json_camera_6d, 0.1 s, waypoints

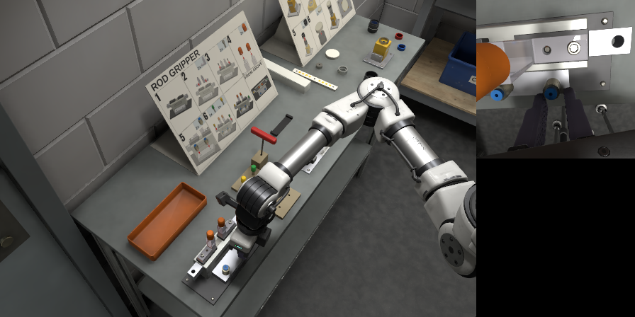R 18 218 999, -9 63 77, 47 -66 59, 21. Base. Camera 1854, 0 -62 -78
{"arm": {"position": [0.018, 0.218, 0.999], "rotation": [-0.881, -0.410, 0.237, 0.466, -0.658, 0.592], "gripper": 0.021}, "base": [0.000, 0.000, 0.000]}

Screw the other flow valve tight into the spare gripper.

{"arm": {"position": [-0.003, 0.210, 1.005], "rotation": [-0.883, -0.406, 0.237, 0.462, -0.658, 0.594], "gripper": 0.020}, "base": [0.000, 0.000, 0.000]}
